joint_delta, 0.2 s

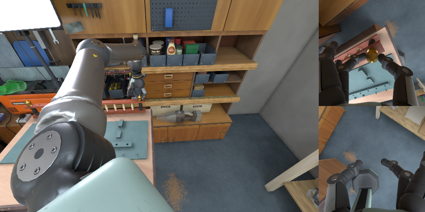R joints 112 46 -113 126 -71 -16 -102, 533 -203 220, 43 -1 -90, -2 -100 0, 40, tips 0 -30 145, 23 102 129, 0 28 147, -23 103 129. L joints 111 63 -142 54 -67 27 -170, 492 685 137, 1 0 -100, 31 -95 0, 23, tips 0 22 145, 23 -78 145, 0 -19 147, -23 -77 145. Torso joints 929. Base. Head 48 42. Camera 112 65 702, 49 55 -67, 74 -67 0

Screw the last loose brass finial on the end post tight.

R500499500499500500500501t500500500i500500500m500501500r500500500 L493502519495487491569499t500499499i500500500m500500499r500500500 B500500500
